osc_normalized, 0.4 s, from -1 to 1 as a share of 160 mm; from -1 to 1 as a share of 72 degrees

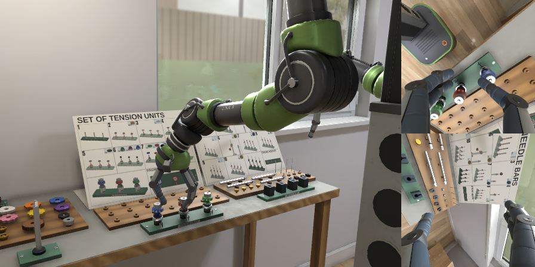R 455 -267 257, 69 -8 -72, 72 4 69, 126, tips 0 -75 146, 12 74 147, -12 74 147. L 353 287 81, 0 -1 -100, 67 74 -1, 44, tips 0 26 145, 12 -34 147, -12 -35 147. Base. Camera -420 669 423, 84 -50 -19, -51 -86 2

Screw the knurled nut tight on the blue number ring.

[0.006, 0.001, -0.002, 0.000, 0.000, 0.000, -1.00, 0.000, 0.000, 0.000, 0.000, 0.000, 0.000, 0.000, 0.000, 0.000, 0.083, 0.088, -0.008, -0.001, -0.001, 0.467, 0.28, 0.000, -0.056, -0.003, 0.000, 0.064, 0.004, 0.000, 0.063, 0.000, 0.000, 0.000, 0.000]
